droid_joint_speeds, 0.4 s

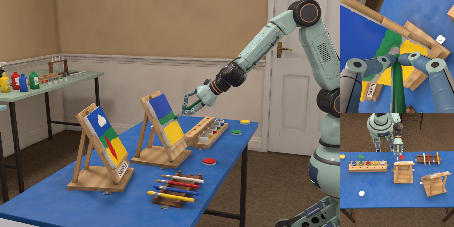R joints -13 8 118 -100 24 -63, 560 31 203, 75 -22 -63, -61 16 -78, 6, tips 0 -11 145, 10 5 145, -9 4 145. Torso joints 177. Base. Camera 427 1634 608, 12 -96 -25, -99 -12 -1

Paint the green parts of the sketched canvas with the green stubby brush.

[-0.27, 0.14, -0.22, 0.35, 0.21, -0.22, 0.92, 0.000, 0.000, -0.002, 0.000, 0.000, 0.000, -0.002, 0.000, 0.000, 0.000, 0.000, 0.000, 0.000]
